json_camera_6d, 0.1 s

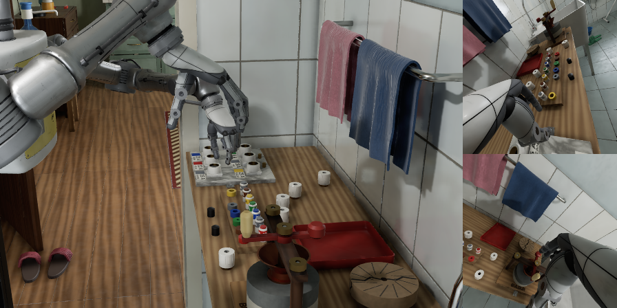R -46 -58 1083, 0 94 35, 100 2 -4, 104, tips 9 -10 133, 25 112 135, 7 113 135, -11 113 131. L -27 9 1733, 0 94 35, -64 -27 72, 22, tips 14 -24 134, 17 -78 135, 7 -47 80, -11 -43 71. Base. Camera 1492, 0 -94 -35
{"right": {"position": [-0.046, -0.058, 1.083], "rotation": [0.040, -0.348, 0.937, 0.999, 0.015, -0.037], "gripper": 0.104, "thumb": [0.009, -0.010, 0.133], "index": [0.025, 0.112, 0.135], "middle": [0.007, 0.113, 0.135], "ring": [-0.011, 0.113, 0.131]}, "left": {"position": [-0.027, 0.009, 1.733], "rotation": [-0.768, 0.227, -0.598, -0.640, -0.271, 0.719], "gripper": 0.022, "thumb": [0.014, -0.024, 0.134], "index": [0.017, -0.078, 0.135], "middle": [0.007, -0.047, 0.080], "ring": [-0.011, -0.043, 0.071]}, "base": [0.000, 0.000, 0.000]}

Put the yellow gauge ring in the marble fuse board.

{"right": {"position": [-0.046, -0.058, 1.083], "rotation": [0.040, -0.350, 0.936, 0.999, 0.015, -0.037], "gripper": 0.104, "thumb": [0.009, -0.010, 0.133], "index": [0.025, 0.112, 0.135], "middle": [0.007, 0.113, 0.135], "ring": [-0.011, 0.113, 0.131]}, "left": {"position": [-0.013, 0.026, 1.692], "rotation": [-0.853, 0.182, -0.490, -0.523, -0.298, 0.799], "gripper": 0.022, "thumb": [0.014, -0.024, 0.134], "index": [0.017, -0.078, 0.135], "middle": [0.007, -0.047, 0.080], "ring": [-0.011, -0.043, 0.071]}, "base": [0.000, 0.000, 0.000]}
